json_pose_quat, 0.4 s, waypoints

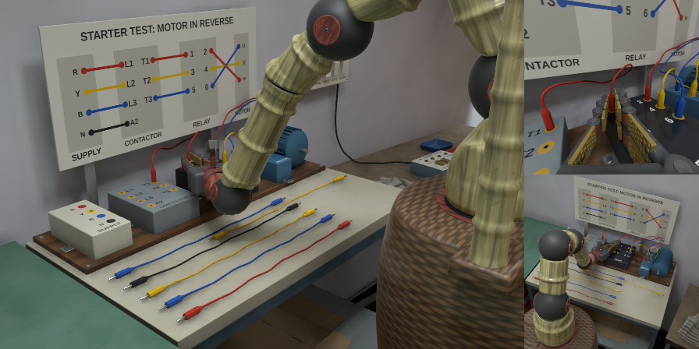R 780 -14 92, 91 -40 -6, -40 -92 -2, 11. Base. Camera -239 847 561, 63 -69 -35, -74 -67 -1
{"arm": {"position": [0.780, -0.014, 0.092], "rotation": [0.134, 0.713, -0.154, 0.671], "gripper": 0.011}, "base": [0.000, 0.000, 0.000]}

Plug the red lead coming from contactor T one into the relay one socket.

{"arm": {"position": [0.780, -0.013, 0.090], "rotation": [0.135, 0.718, -0.154, 0.665], "gripper": 0.026}}
